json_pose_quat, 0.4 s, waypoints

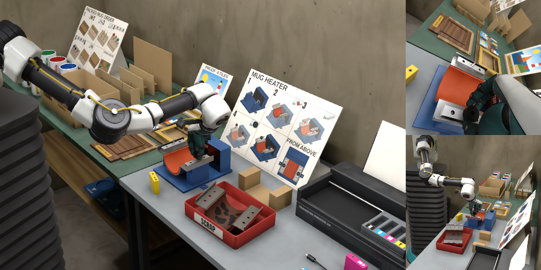R 407 -514 114, 0 0 -100, 55 83 0, 20, tips 15 30 124, 23 64 125, 6 65 125, -10 43 56, -22 41 51. Base. Camera -769 -1297 952, 74 48 -48, 54 -84 0
{"arm": {"position": [0.407, -0.514, 0.114], "rotation": [0.001, 0.288, 0.958, 0.000], "gripper": 0.020, "thumb": [0.015, 0.030, 0.124], "index": [0.023, 0.064, 0.125], "middle": [0.006, 0.065, 0.125], "ring": [-0.010, 0.043, 0.056], "little": [-0.022, 0.041, 0.051]}, "base": [0.000, 0.000, 0.000]}

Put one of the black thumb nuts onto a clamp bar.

{"arm": {"position": [0.407, -0.515, 0.110], "rotation": [-0.001, 0.326, 0.945, -0.001], "gripper": 0.005, "thumb": [0.016, 0.042, 0.120], "index": [0.022, 0.058, 0.123], "middle": [0.006, 0.058, 0.122], "ring": [-0.010, 0.043, 0.055], "little": [-0.021, 0.041, 0.052]}}
